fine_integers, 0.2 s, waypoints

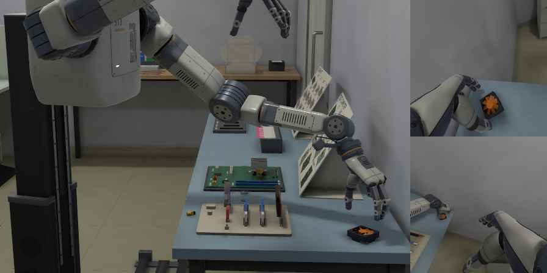R 451 16 1336, 0 0 -100, 100 0 0, 96, tips 15 -12 123, 21 106 124, 4 106 125, -13 107 122, -28 104 102. L 695 187 877, 0 0 -100, -82 57 0, 80, tips 15 1 124, 24 -94 125, 7 -94 125, -10 -41 66, -22 -39 59. Base. Camera 749 -1410 1431, -28 93 -23, 96 29 0
45144,1643,133602,22215,22208,-4,9600,1494,-1202,12307,2111,10563,12425,394,10632,12533,-1255,10667,12163,-2813,10436,10223,69499,18683,87667,14542,-27800,-5,7985,1500,67,12443,2400,-9403,12541,657,-9432,12508,-1031,-4071,6559,-2169,-3882,5942,0,0,0

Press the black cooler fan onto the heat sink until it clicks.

45086,1725,133581,22212,22214,0,9600,1492,-1200,12307,2112,10562,12425,393,10631,12533,-1256,10666,12164,-2813,10435,10223,69819,18273,86262,14596,-27839,29,7988,1505,60,12446,2393,-9418,12489,653,-9449,12508,-1035,-4078,6565,-2142,-3880,5948,4,17,1
